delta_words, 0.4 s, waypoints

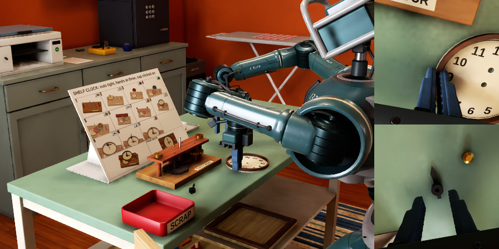R 124 553 1668, 0 100 0, 80 0 -60, 33. L 154 587 1422, 0 100 0, 59 0 81, 4. Base. Camera 604, 0 30 95, 100 0 0

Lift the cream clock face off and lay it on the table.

R right 0 L down 1 open 13 B500500500
